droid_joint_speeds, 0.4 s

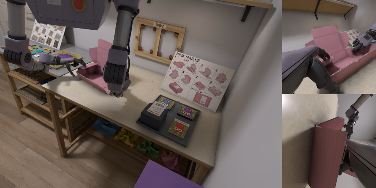R joints -37 -4 84 -67 32 -23, 279 -145 39, 84 -14 -52, 19 98 3, 0, tips 11 39 123, 21 50 126, 5 52 125, -12 43 56, -28 40 51. L joints -10 12 68 -83 69 82, 333 124 74, 1 -64 -77, -54 64 -54, 89, tips 15 5 124, 25 -98 125, 5 -101 125, -11 -40 66, -27 -38 60. Torso joints 692. Base. Camera -766 -271 676, 82 -6 -56, 1 -99 12

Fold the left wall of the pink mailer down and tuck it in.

[0.00, 0.00, 0.00, 0.00, 0.00, 0.00, 1.00, 0.000, 0.000, 0.000, 0.000, 0.000, 0.000, 0.000, 0.000, 0.000, 0.000, 0.000, 0.000, 0.000, 0.000, 0.000, 0.00, -0.01, -0.06, 0.01, 0.00, -0.06, 0.21, 0.000, 0.000, 0.000, 0.000, 0.000, 0.000, 0.000, 0.007, 0.002, 0.000, 0.000, 0.000, 0.000, 0.000, 0.000, 0.000, 0.000, 0.000, 0.000]
